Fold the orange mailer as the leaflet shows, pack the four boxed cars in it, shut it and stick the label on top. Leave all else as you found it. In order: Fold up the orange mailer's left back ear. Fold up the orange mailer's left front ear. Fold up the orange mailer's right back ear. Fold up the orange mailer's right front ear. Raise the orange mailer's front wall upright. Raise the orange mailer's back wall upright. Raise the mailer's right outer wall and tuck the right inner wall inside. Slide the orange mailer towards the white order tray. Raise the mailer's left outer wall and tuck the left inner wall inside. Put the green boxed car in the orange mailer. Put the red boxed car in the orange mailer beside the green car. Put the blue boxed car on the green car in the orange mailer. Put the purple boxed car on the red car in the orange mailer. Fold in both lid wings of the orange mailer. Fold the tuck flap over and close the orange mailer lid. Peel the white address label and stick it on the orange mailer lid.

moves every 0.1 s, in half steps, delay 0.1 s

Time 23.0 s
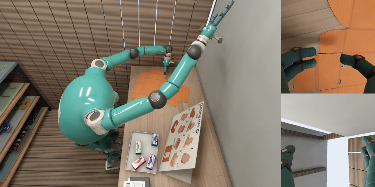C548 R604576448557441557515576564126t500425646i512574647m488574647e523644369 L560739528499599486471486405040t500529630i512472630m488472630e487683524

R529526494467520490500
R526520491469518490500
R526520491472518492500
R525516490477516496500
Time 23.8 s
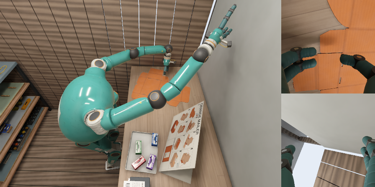C548 R614584444565456561533590530126t500425646i512574647m488574647e522643368 L560739528499599486471486405040t500529630i512472630m488472630e487684524

R503502500497502500500
R500500500
R498498499500500500500
R500500500
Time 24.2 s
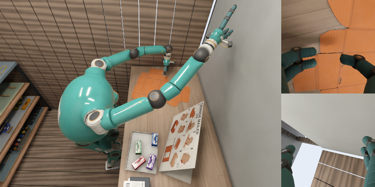C548 R614584444566456561533590529126t500425646i512574647m488574647e522642368 L560739528499599486471486405040t500529630i512472630m488472630e487684524

hold
R499504504
R500514516496498505500
R497532537489496509500e503506515
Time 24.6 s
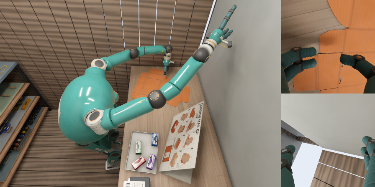C548 R614585446566458562531591529126t500425646i512574647m488574647e522642369 L560739528499599486471486405040t500529630i512472630m488472630e487684524

R492556564483492514500e502510525
R488580587477490520500e500512534
R477596604471488525500e495510543
R469628616463486531500
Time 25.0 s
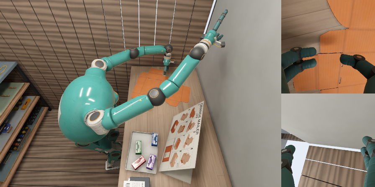C548 R611603464566479572516598514126t500425646i512574647m488574647e521645376 L560739528499599486471486405040t500529630i512472630m488472630e487684525

R454646621457486534500
R437666622450484536500
R418672611447484537500
R401680597445484537500
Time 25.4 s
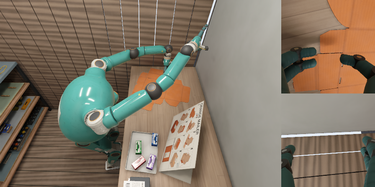C548 R597639490557523579490597479126t500425646i512574647m488574647e518649389 L560739528499599486471486405040t500529630i512472630m488472630e487684524

R390684579440486536500
R378682559436486535500e467530575
R371672537434486533500e461534572
R369658514436488529500
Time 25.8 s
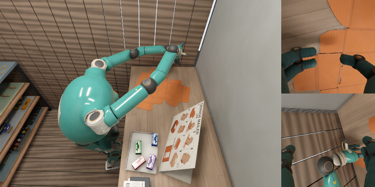C548 R571680503537570562472571436126t500425646i512574647m488574647e511655404 L560739528499599486471486405040t500529630i512472630m488472630e487684525

R371638497437490525500
R378618482439492522500
R387596474445492518500
R401578468451494514500
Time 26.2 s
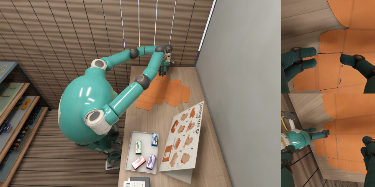C548 R540709498519596521468526409126t500425646i512574647m488574647e502661416 L560739528499599486471486405040t500529630i512472630m488472630e487684525

R415562467457494510500
R432544468464496508500
R447530476471496506500
R466520481480498504500
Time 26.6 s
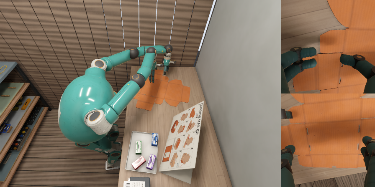C548 R528718492514599499470503405126t500425646i512574647m488574647e496664421 L560739528499599486471486405040t500529630i512472630m488472630e487684525

R481512489490500502500
R494504495496500502500
hold
hold
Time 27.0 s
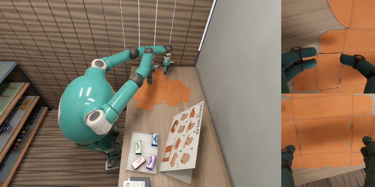C548 R525719490513599494470498404126t500425646i512574647m488574647e495665422 L560739528499599486471486405040t500529630i512472630m488472630e487684525

R500502500t500501500i500499500m500499500
R500516500t500509500i500491500m500491500
R500532500t500512500i500488500m500488500
R502540501t500511500i500489500m500489500
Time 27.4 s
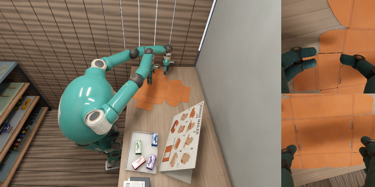C548 R525723490513599494471498404115t500433646i512565647m488565647e496667422 L560739528499599486471486405040t500529630i512472630m488472630e487684525

R502540501t500508499i500490499m500490499
R499540502t500507500i500496500m500496500
R499538502t500505500i500496500m500496500
R500538500t500499501i500497500m500497500
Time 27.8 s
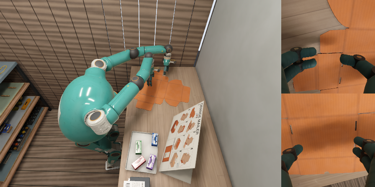C548 R525731490513599494471498404098t500442646i512557647m488557647e496671422 L560739528499599486471486405040t500529630i512472630m488472630e487684525

R500536500t500509502i500488501m500488501
R500524500t500502500i500499500m500499500
Rt500510500i500493500m500493500
Rt500497498i500504499m500504499
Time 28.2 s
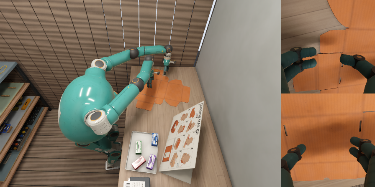C548 R525736491513599494471498404087t500447647i512551647m488551647e497674422 L560739528499599486471486405040t500529630i512472630m488472630e487684525

hold
R501504498e505508494 L500506500
R504528493i500503500m500503500 L504530498500498500500
R506554487 L508554499
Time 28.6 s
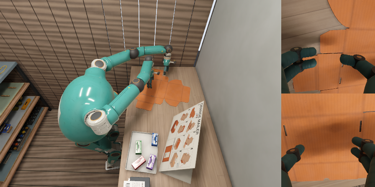C548 R525739490513599494471498404093t500444645i512554647m488554647e498676421 L560742528499599486471486405040t500529630i512472630m488472630e488685524

R507560485 L508556499500498500500
R505552488 L506546500
R502538494 L503534497501498498500
R500526497 L500524497
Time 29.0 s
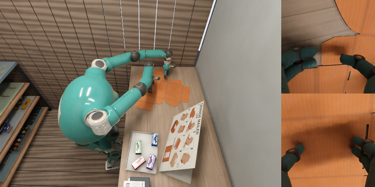C548 R526749487513599494471498404094t500444645i512555647m488555646e500682419 L562752528500599486472486405040t500529630i512472630m488472630e489690521

R500522500 L500516500
hold
L500506500499500502500
Lm500499502
Rt500501501m500501502 L501506498
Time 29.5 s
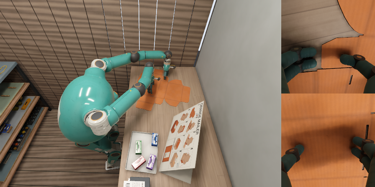C548 R526750487512599493471497404094t500443645i512555647m488554645e499682420 L562753528500599486473487405040t500529630i512472630m488473629e489690521

L498508490
L497508482i500499501m500499503
Rm500502502 L494508479m500499503
L496508480
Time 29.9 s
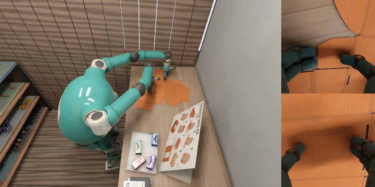C548 R526750487512599494471497404094t500444646i512555647m488554646e499682420 L561753525500599487473487405041t500529630i512472630m488472630e488691523

L498504487i500500501m500499503
Rm500502502 L498502490
L499496492m500502502
L498490493i500503500
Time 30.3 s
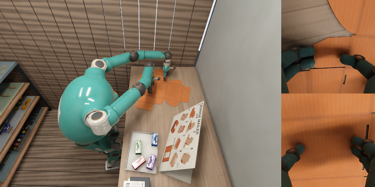C548 R526749487512599493471497404094t500444646i512555647m488555647e499682420 L561752524500599487473487405044t500529630i512469632m488468632e487690524

R500522500 L499484492i500504499m500504500
L498476490i500505498m500506499
L499470486i500506497
L497466482i500507497m500508498
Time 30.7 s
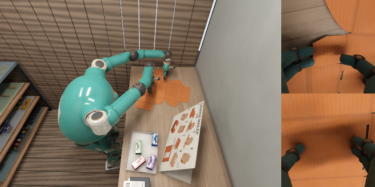C548 R526749487512599493470497405094t500444646i512555647m488555647e499682420 L560748523500599486473487405043t500529630i512472631m488467633e486689525

L495466475i500501500m500509497
L493466468m500511496
Rm500501501 L490472460i500498501m500513496
L488478453m500514496
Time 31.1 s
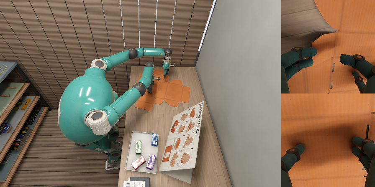C548 R526749487512599493470497405094t500444646i512555647m488555647e499682420 L559740518501599487473488405042t500529630i512473631m488467631e484685528

L486490446i500499500m500513497
L486502443497500503500m500511498
L486514446i500496502m500508500
L488524450i500495503m500503502
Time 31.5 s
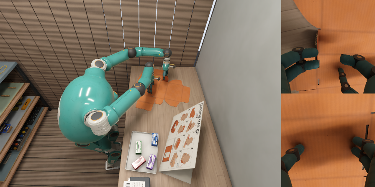C548 R526749487512599493470497405094t500444646i512555647m488555647e499682420 L556738507500599487473487405034t500529630i512476628m488480627e483685529

Rm500502500 L488536458i500493504m500499503
L490542465i500492505m500495504
Rt500501500 L494540474i500497501m500493503
L497536479i500501499m500493502
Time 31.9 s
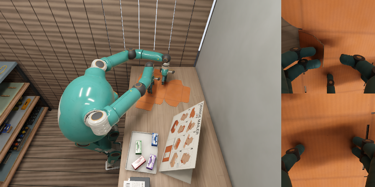C548 R526750487512599494470498405094t500444646i512555647m488556646e500682419 L553745499500599486473487405038t500529630i512470632m488478630e483689529

L498532487m500494502
L498522493m500495501
Rt500499500 L500496503m500496501
Rm500501502 L505468515m500496500
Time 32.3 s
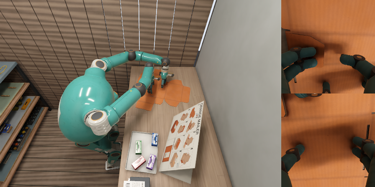C548 R526750487512599494470498405094t500444645i512555647m488556646e500682419 L553749497500599486473486405040t500529630i512471631m488472631e483691528

Rm500500502 L511454533
L514450549
L503444558m500501500
L486444562
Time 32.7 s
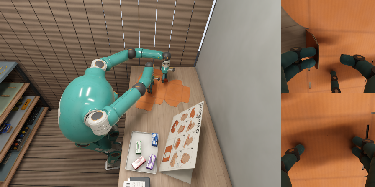C548 R526749487512599493470497405094t500444645i512555647m488555646e499682420 L554735508500599486473486405042t500529630i512471631m488470631e482685530

L461464567m500502500
L441492568
L433512566
L430518563
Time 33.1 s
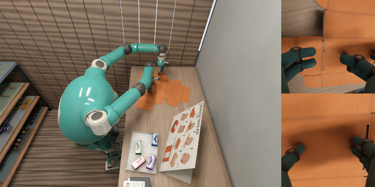C548 R526749487512599493470497405094t500444645i512555647m488555646e499682420 L542733521500599486473486405041t500529630i512471631m488471631e470682540

L428520562
L428522562500500500500
L429526558
L429534555
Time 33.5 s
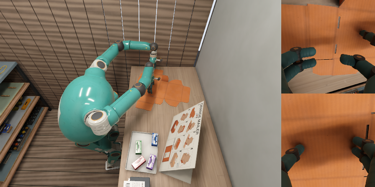C548 R526749487512599493470497405094t500444645i512555647m488555646e499682420 L526738534500599486473487405041t500529630i512471631m488472631e452679549

L430544548
L436550537
L462534520
hold
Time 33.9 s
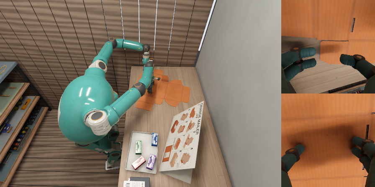C548 R526749487512599493470497405094t500444645i512555647m488555646e499682420 L512746542500599486472486405041t500529630i512471631m488472631e440676552

L502502501
hold
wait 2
L504502501
Rt500500501 L504504501
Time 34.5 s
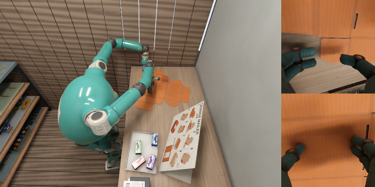C548 R526749487512599493470497405094t500444645i512555647m488555646e499682420 L513746542499599486472486405041t500529630i512471631m488472631e440676552

hold
hold
hold
Rt500499500 L499524502
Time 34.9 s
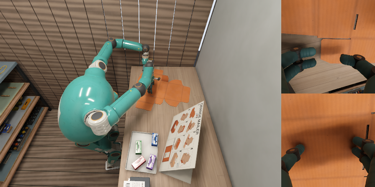C548 R526749487512599494470497405094t500444646i512555647m488555647e500682420 L513747542499599486472486405041t500529630i512471631m488472631e440677552

L499544502498498499500
L499542502
L500526497
Rm500500502 L498514490
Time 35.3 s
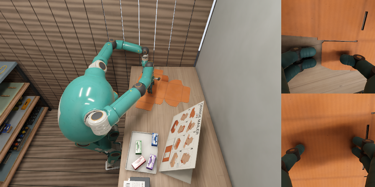C548 R526749487512599493470497405094t500444646i512555647m488555647e500682420 L512753542500599486473486405040t500529630i512471631m488472630e440679552

L496512480m500500501
L493512478
Rm500500501 L494510479
L496506486
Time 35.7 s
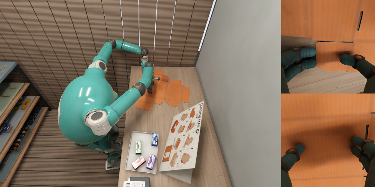C548 R526749487512599493470497405094t500444646i512555647m488555647e499682420 L511753539501599487473488405042t500529630i512470630m488470629e439679552

L498502490i500501501m500501503
Rt500499500m500500501 L498496490m500503502
L499490492i500503500
Rm500500501 L499484492i500505499m500506500
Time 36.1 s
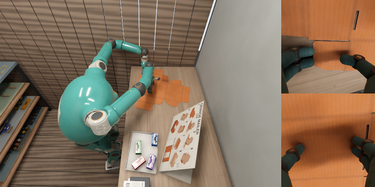C548 R526749487512599493470497404094t500444646i512555647m488555647e500682420 L511752538500599486473487405044t500529630i512468632m488468632e439678552

Rt500499499 L498478490i500506498
L496474486m500507499
L497470482i500507497m500508498
Rm500498501 L497468476i500504499
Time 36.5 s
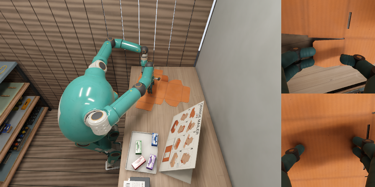C548 R526750487512599493471497404095t500444645i512555647m488557646e500682420 L510745536500599486473487405042t500529630i512474630m488467633e438675552

L495468466i500499500m500510497
Rt500499501m500497501 L491472458499502502500m500512496
L489478451m500513496
L487490444m500513497
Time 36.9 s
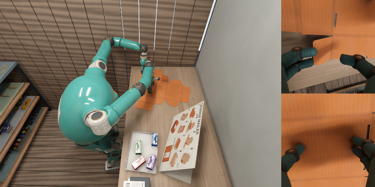C548 R526750487512599493471497404095t500444645i512555647m488557646e500682419 L508739530501599487473488405041t500529630i512474630m488470629e436671552

Rm500496502 L486502443i500498501m500511499
L487516444
L488526450i500494504m500503502
Rm500496502 L490534457m500499504
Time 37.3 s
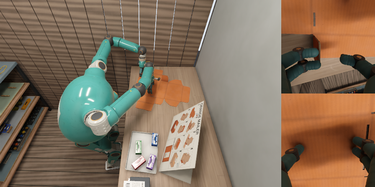C548 R526750487512599493471497404095t500443645i512555647m488556646e500682419 L505740518500599486472487405034t500529630i512473630m488483626e437672552

L492536464i500499501m500494506
L494536474m500493504
L496538480i500501499m500493502e508510499
Rm500495502 L498534487m500494501
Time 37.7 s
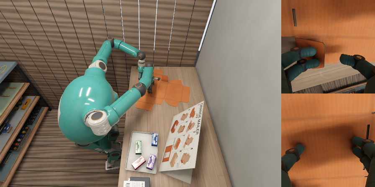C548 R526750487512599493471497404095t500444645i512555647m488556646e500682419 L504747511500599486472486405038t500529630i512472631m488476631e438675552

L501526493m500495501
Rm500494502 L500516497m500496500
Lm500496500
hold
